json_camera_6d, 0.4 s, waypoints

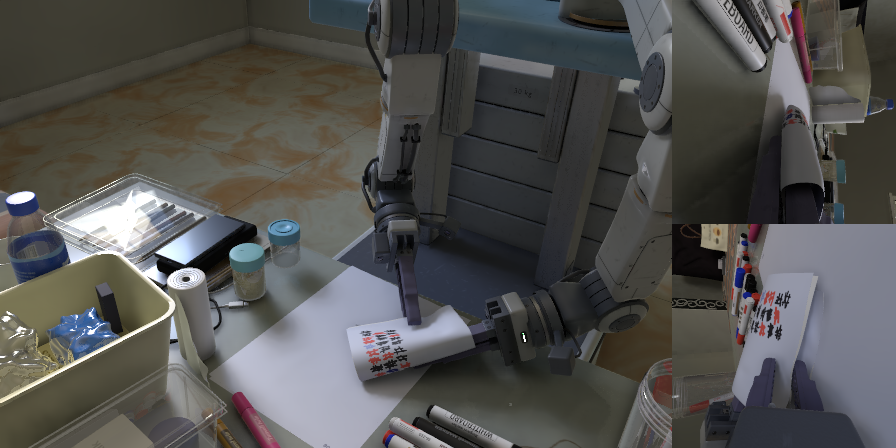R 103 129 806, 7 82 -57, -2 57 82, 17. L 105 166 754, -95 31 10, -31 -82 -48, 2. Camera 561, 0 -85 -53
{"right": {"position": [0.103, 0.129, 0.806], "rotation": [-0.998, 0.042, -0.056, -0.022, 0.570, 0.821], "gripper": 0.017}, "left": {"position": [0.105, 0.166, 0.754], "rotation": [0.069, 0.485, -0.872, -0.313, -0.819, -0.480], "gripper": 0.002}}

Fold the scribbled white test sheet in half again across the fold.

{"right": {"position": [0.102, 0.132, 0.807], "rotation": [-0.998, 0.041, -0.056, -0.024, 0.561, 0.828], "gripper": 0.018}, "left": {"position": [0.111, 0.154, 0.756], "rotation": [0.061, 0.499, -0.865, -0.313, -0.813, -0.491], "gripper": 0.017}}
